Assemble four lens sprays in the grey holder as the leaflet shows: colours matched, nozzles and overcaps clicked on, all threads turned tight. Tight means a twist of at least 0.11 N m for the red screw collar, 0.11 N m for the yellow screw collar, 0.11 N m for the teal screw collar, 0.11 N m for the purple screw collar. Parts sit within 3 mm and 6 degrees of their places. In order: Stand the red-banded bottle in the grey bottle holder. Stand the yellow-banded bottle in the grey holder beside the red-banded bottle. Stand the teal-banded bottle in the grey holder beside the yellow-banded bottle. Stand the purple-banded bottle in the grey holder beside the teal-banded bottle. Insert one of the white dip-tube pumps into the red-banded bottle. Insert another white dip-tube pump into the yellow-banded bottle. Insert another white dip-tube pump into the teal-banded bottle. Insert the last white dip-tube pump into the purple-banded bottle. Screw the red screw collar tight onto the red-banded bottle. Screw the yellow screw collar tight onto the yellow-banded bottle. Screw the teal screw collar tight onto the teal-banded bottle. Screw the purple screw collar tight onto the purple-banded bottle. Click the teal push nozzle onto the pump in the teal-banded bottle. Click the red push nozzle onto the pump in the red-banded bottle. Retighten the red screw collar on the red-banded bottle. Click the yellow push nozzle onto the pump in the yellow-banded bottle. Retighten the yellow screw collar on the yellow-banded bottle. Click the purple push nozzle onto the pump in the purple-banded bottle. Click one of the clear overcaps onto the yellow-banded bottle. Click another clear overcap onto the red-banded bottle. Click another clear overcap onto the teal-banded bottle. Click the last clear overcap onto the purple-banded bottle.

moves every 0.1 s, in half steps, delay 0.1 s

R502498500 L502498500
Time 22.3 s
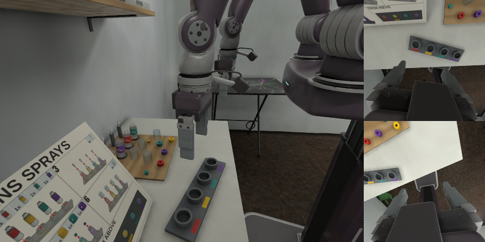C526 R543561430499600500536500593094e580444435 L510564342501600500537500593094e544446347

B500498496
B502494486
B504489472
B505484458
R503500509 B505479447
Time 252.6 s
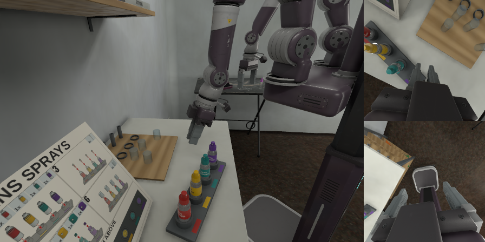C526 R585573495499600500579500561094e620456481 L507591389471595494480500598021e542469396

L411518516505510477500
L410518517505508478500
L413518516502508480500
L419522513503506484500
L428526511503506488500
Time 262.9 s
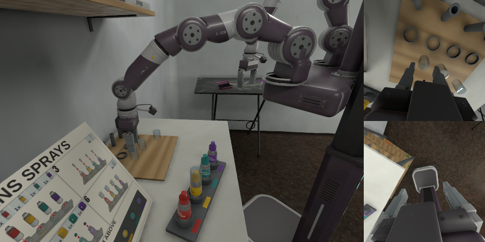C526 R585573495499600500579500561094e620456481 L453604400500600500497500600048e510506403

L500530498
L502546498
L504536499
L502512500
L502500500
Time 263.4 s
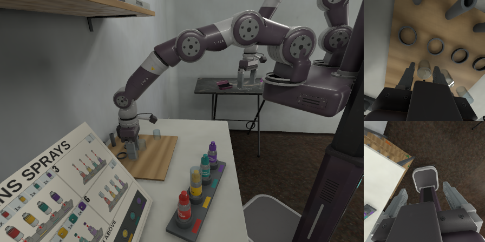C526 R585573495499600500579500561094e620456481 L453613400500600500497500600048e509514402

hold
L504496499500498500480
hold
L502498500
L502498500
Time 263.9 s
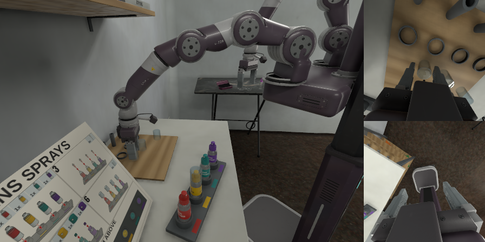C526 R585573495499600500579500561094e620456481 L453613400500600500496500600048e509514402

hold
hold
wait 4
L504496499
hold
hold
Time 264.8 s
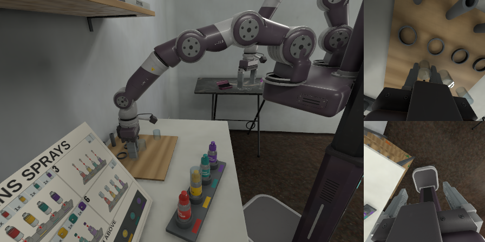C526 R585573495499600500579500561094e620456481 L453613400500600500496500600032e509514402

hold
L510472490500498500500
L520448476500496500500
L539444451500490500500
L556452430500482500500
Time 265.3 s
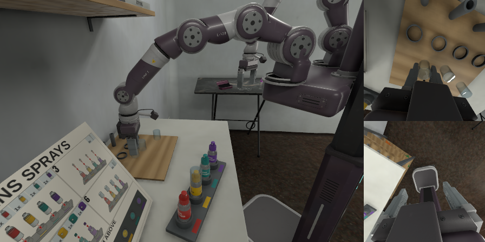C526 R585573495499600500579500561094e620456481 L456606396500600500494500600032e510507401

L563458417500478500500
L566462414500478498500
L566462414500478498500
L568462414498476498500
L568462414498476498500
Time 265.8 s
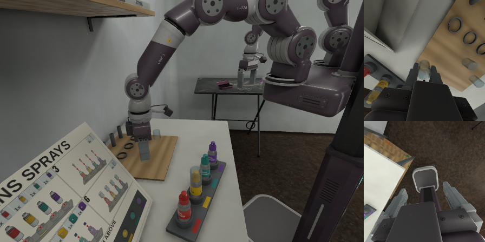C526 R585573495499600500579500561094e620456481 L472595374499600500474499596032e519490388

L566462414500474498500
L568464414500474498500
L568464414498474500500
L568464414498472500500
L567464416498472498500
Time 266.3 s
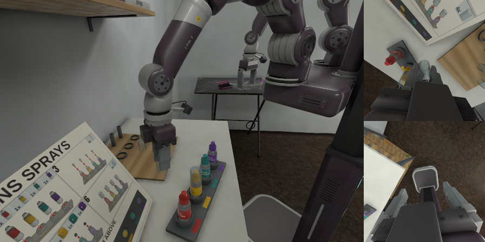C526 R585573495499600500579500561094e620456481 L490586351499600500451499587032e531479375

L562470419498474498500
L557482426500476498500
L539504451500484500500
L520522474498492500500
L508516490
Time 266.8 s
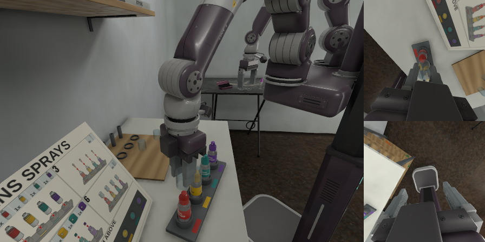C526 R585573495499600500579500561094e620456481 L503583333499600501435499576032e540475365

hold
L502498502
hold
hold
hold
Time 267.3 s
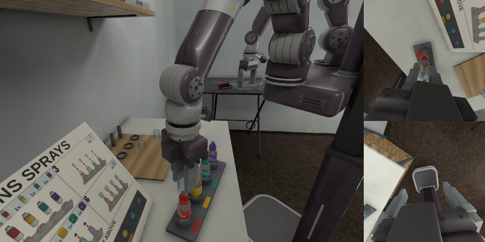C526 R585573495499600500579500561094e620456481 L503584332500600500434500575032e540477364

hold
L500500502
hold
L502498500
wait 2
L502508500
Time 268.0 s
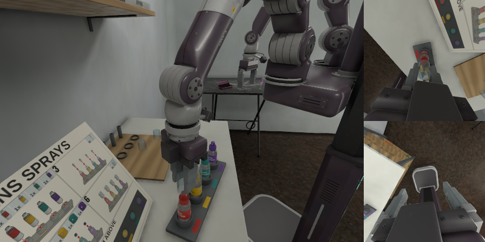C526 R585573495499600500579500561094e620456481 L503584332500600500434500575032e540477364

L504522501
L502530500
L502532500
L502530500
L502526500
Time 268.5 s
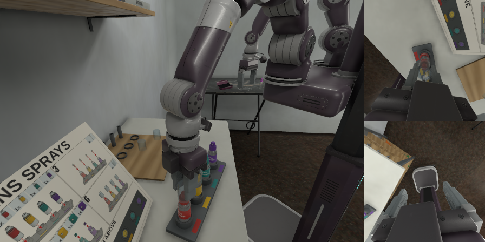C526 R585573495499600500579500561094e620456481 L503592332500600500434500575032e538481363

L502522500
L502520500
L504526501
L504526501
hold
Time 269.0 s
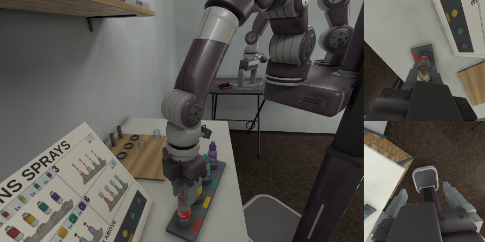C526 R586573496499600500579501561094e620456481 L503596332500600500434500575032e536485361

L505522503
L503510503
L505496503
L506488501
L506484501
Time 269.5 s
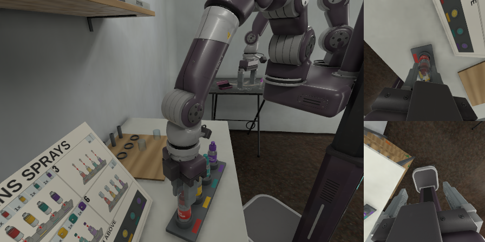C526 R585573495499600500579500561094e620456481 L503595332499600500434500575033e537485362

L505486503
hold
hold
hold
L504506501
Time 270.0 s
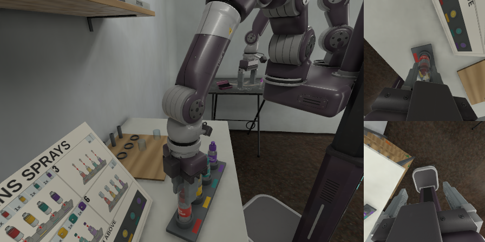C526 R585573495499600500579500561094e620456481 L503594332499600499434500575033e537483362

L504512501
L503508503
L503502503500500498510
hold
L502498500
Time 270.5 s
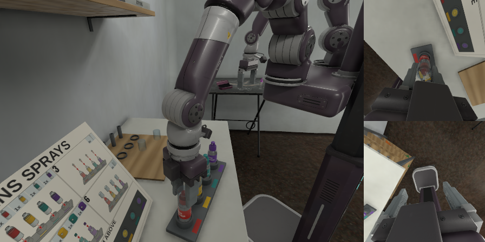C526 R585573495499600500579500561094e620456481 L503596332500600500434500575043e537484362

hold
L502492500
L502470502
L498446508500502500500
L482446535500510500500
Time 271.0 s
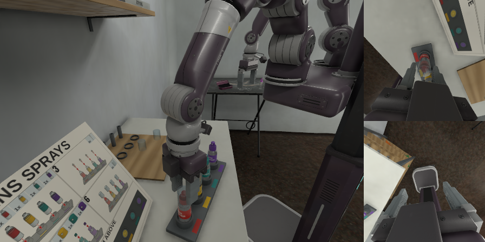C526 R585573495499600500579500561094e620456481 L503591332500600500434500575043e537483362

L465460566500518500500
L455484584500524500500
L449508593502528500500
L447518595502530500500
L449520593500530500505
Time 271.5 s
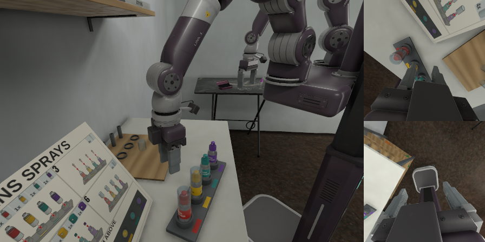C526 R585573495499600500579500561094e620456481 L492586352500600500451500587043e534476374

L451520594502528500500
L451520596502528500500
L451520596502528500500
L449520595502528502500
L451520596502526502500
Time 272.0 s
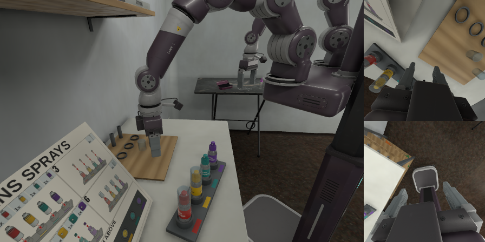C526 R585573495499600500579500561094e620456481 L478592378501600500476501597048e524482388

L451520596502526500500
L451520596502526500500
L451520594502524502500
L454522590502520502500
L460524583502518500500
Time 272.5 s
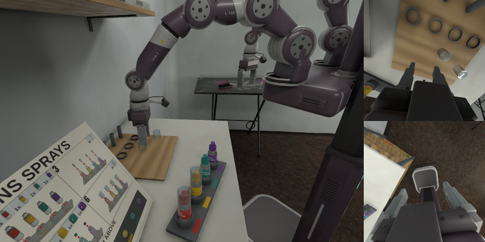C526 R585573495499600500579500561094e620456481 L464598404501600500499500600048e516492403

L470528561502514502500
L481528539502510502500
L490516518
L499504504
hold
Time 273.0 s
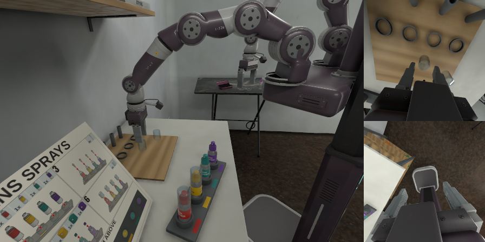C526 R585573495499600500579500561094e620456481 L458604416501600500509500600048e512503411

hold
hold
hold
L502502500
L502510500
L502530498
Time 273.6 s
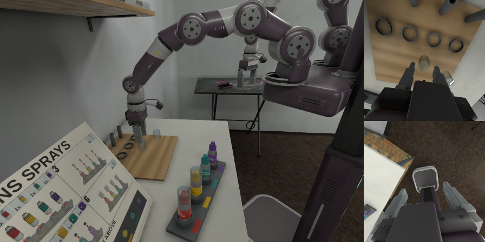C526 R585573495499600500579500561094e620456481 L458605416500600500509500600048e512503411

L502546498
L502534500
L502512500
hold
hold
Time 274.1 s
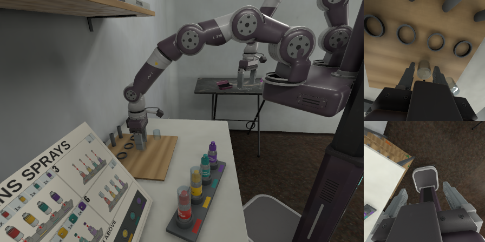C526 R585573495499600500579500561094e620456481 L458613416501600500509500600048e510510412

hold
L502498498500500500480
hold
hold
hold
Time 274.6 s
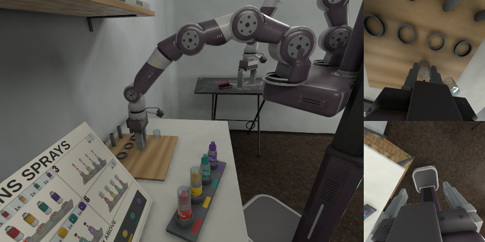C526 R585573495499600500579500561094e620456481 L458613416501600500509500600032e510510411

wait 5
L504496499
hold
hold
hold
L511474494500498500500
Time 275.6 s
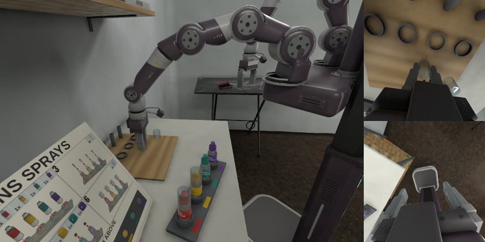C526 R585573495499600500579500561094e620456481 L458613416501600500509500600032e510510411

L524452485500496500500
L546444467500494500500
L566450451500490500500
L578456443498486500500
L582460440498484498500
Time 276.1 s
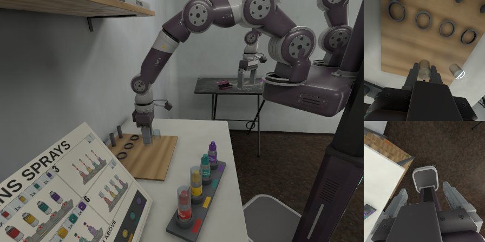C526 R585573495499600500579500561094e620456481 L469601407499600501502499600032e515494407

L582462440498484498500
L582462440500482498500
L582462440500480498500
L583462438498480498500
L583462438498478498500
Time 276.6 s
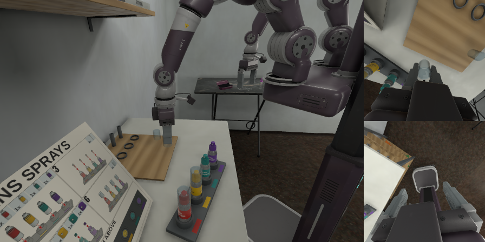C526 R585573495499600500579500561094e620456481 L491591391499600501485499599032e527477397

L582462440498476498500
L582462440498474498500
L582464440500472498500
L578474443500472498500
L568484449498474498500
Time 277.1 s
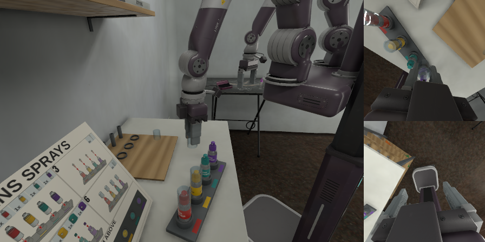C526 R585573495499600500579500561094e620456481 L512582374499600501462499592032e542464388

L546504467498482500500
L524520485498490500500
L511516494
L504504499
hold
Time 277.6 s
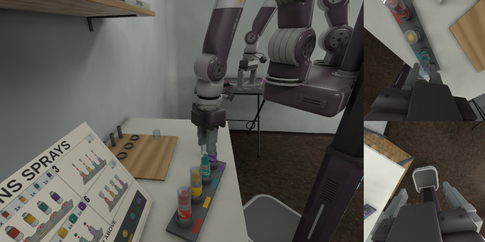C526 R585573495499600500579500561094e620456481 L520584368500600500451500587032e547463383

hold
L500510500
L500524502
L500532502
L500532500
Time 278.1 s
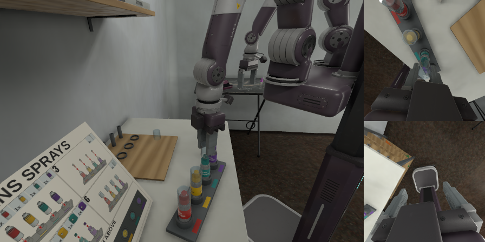C526 R585573495499600500579500561094e620456481 L520588368500600500451500587032e545465382

L502528500
L502526500
L504524501
L502520500
L504524501
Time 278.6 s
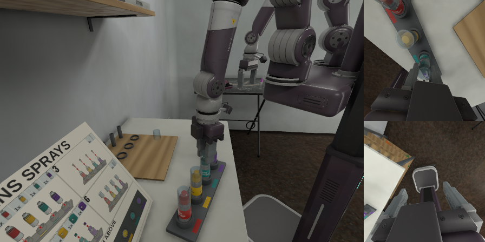C526 R585573495499600500579500561094e620456481 L520595368500600500451500587032e541471380

L502526500
L504526501
L504520501
L504504501
L504490501
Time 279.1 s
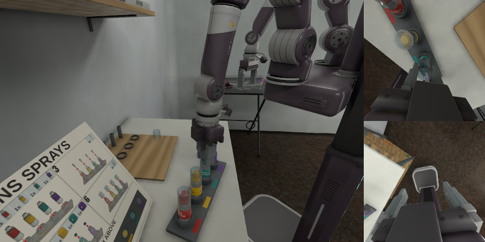C526 R586573495499600500579501561094e620456481 L520596368499600500451500587033e540473379

L504484501
L504482501
L503486503
hold
hold
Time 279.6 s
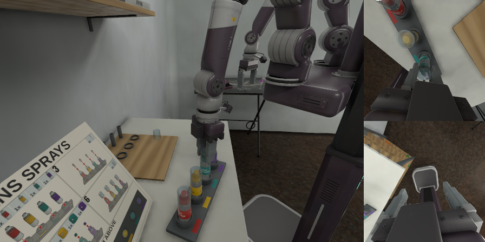C526 R585573495499600500579500561094e620456481 L520593368499600500451500587033e542471380

hold
L504510501
L504518501
L504514501
L502504500500500498510
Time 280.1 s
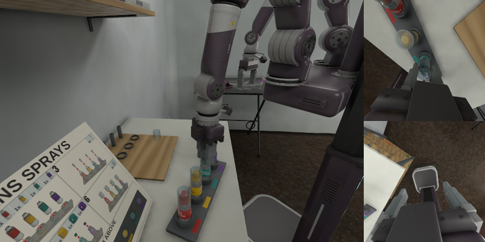C526 R585573495499600500579500561094e620456481 L520596368499600500451500587033e541472380

hold
hold
L502498500
L502494500
L502472500
L499450504500502500500
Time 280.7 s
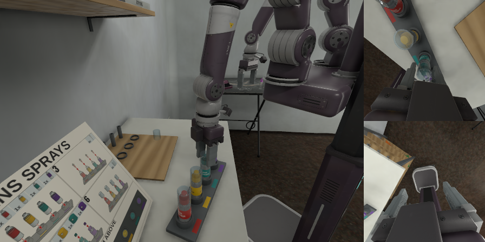C526 R585573495499600500579500561094e620456481 L520596368500600500451500587043e540473380

L487448524500512500500
L469458547502522500500
L453482566502528500500
L445504576500532500500
L442514582500534500500
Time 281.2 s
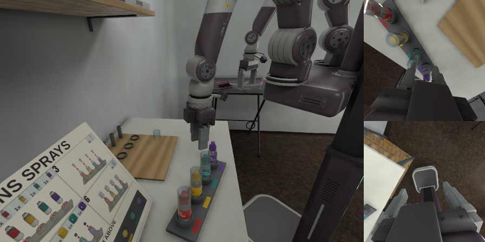C526 R585573495499600500579500561094e620456481 L514586377500600500464500593043e542465388

L443516584502534500505
L445516584502532500500
L443516584502528502500
L443516584502526502500
L441516583502526500500
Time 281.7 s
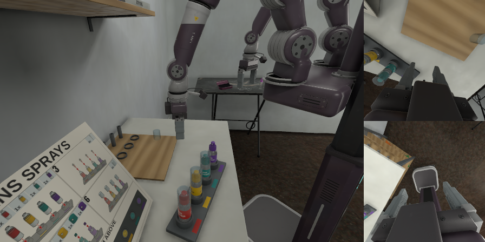C526 R585573495499600500579500561094e620456481 L498590400501600499494501600048e531472402

L443516582502524500500
L443516582503522503500
L443516582503522503500
L443518582502520500500
L449524577502516500500
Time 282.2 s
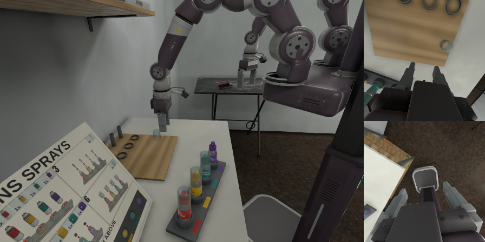C526 R585573495499600500579500561094e620456481 L481595422501600500516500599048e523482416

L455530566502514502500
L470534543
L488534520502504502500
L498522508
hold
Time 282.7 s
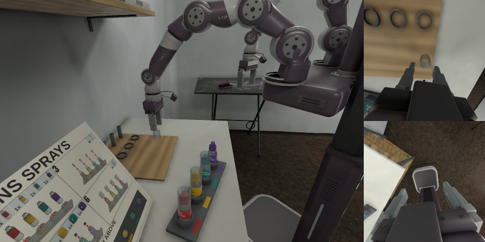C526 R585573495499600500579500561094e620456481 L471603436501600500527500596048e517495424

L502498498
hold
hold
hold
L502502500
L502508500
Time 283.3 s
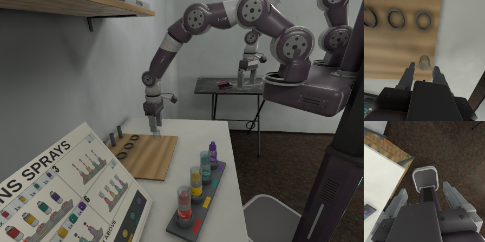C526 R585573495499600500579500561094e620456481 L471604437500600500527500596048e517496424

L502528500
L502546500
L502536500
L502514500
hold
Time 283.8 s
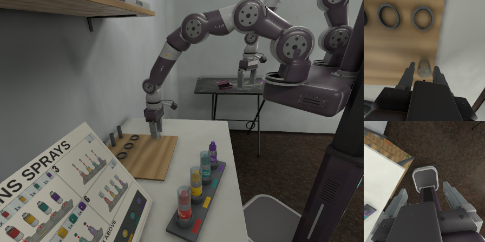C526 R585573495499600500579500561094e620456481 L471612437501600500527500596048e515503425

hold
hold
L502498498500500500480
hold
hold
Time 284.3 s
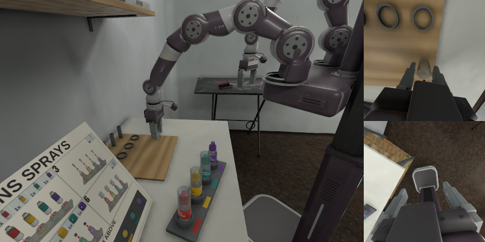C526 R585573495499600500579500561094e620456481 L471613437500600500527500596033e515503425

hold
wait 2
L510474492500498500500
L522452482500496500500
L542446466500494500500
L562450450500492500500
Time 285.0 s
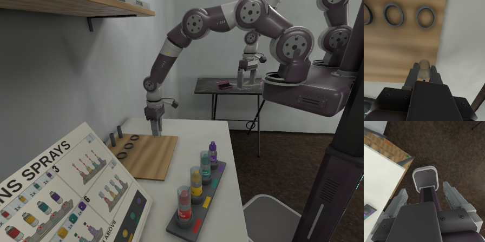C526 R585573495499600500579500561094e620456481 L473608435500600500525500597032e517497423

L572456440500488498500
L575460436498486498500
L575462436498486498500
L576464434498484498500
L576464434498482498500
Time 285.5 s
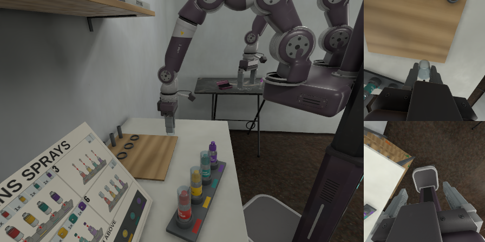C526 R585573495499600500579500561094e620456481 L491596419500600501514499599032e526479414

L577462435498480500500
L577462435498478500500
L577462437498476498500
L575462436498474498500
L576466434498472498500
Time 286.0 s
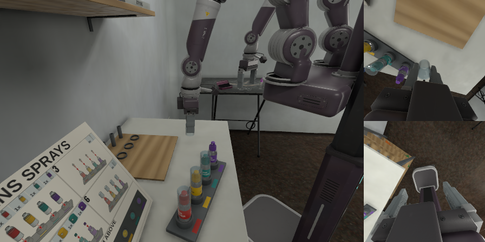C526 R585573495499600500579500561094e620456481 L511587402499600501495499600032e539465403

L572474440500470498500
L565484446498472498500
L543504464498482500500
L522520482498490500500
L510516494
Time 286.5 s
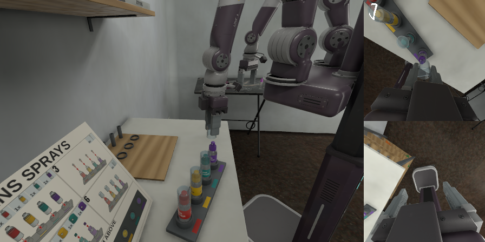C526 R585573495499600500579500561094e620456481 L527582387500600501471499596032e550459394

hold
L502498500
hold
L502500500
L502510500
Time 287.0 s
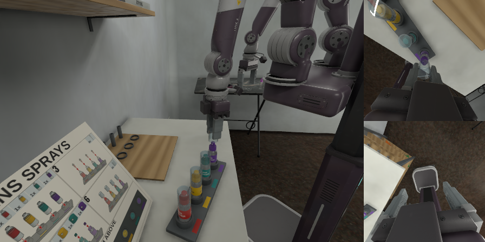C526 R585573495499600500579500561094e620456481 L528584386500600500469500595032e549460393

L502522500
L502530500
L502532500
L502528500
L504526501
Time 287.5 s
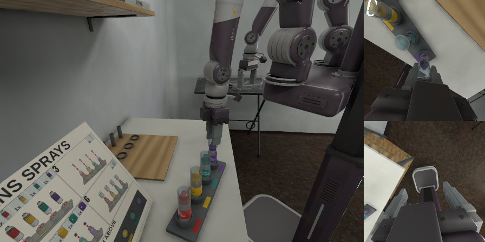C526 R585573495499600500579500561094e620456481 L528591386500600500469500595032e544466391

L502522500
L502520500
Re498500500 L502522500e497524497
L502530500e495528497
L504528501e491524496
